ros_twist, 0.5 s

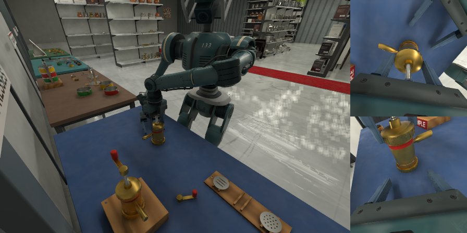R 397 -59 25, 41 78 -47, 89 -46 0, 92. L 431 7 109, 1 1 -100, -100 -3 -1, 70. Base. Camera 849 497 545, -64 -57 -52, -66 75 -1

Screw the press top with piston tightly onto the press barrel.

right_twist: {linear: {x: 0.060, y: 0.112, z: -0.014}, angular: {x: 0.00, y: 0.00, z: 0.00}}
right_gripper: {position: 0.092}
left_twist: {linear: {x: 0.000, y: 0.000, z: 0.000}, angular: {x: 0.00, y: 0.00, z: 0.00}}
left_gripper: {position: 0.061}
cmd_vel: {linear: {x: 0.000, y: 0.000}, angular: {z: 0.000}}
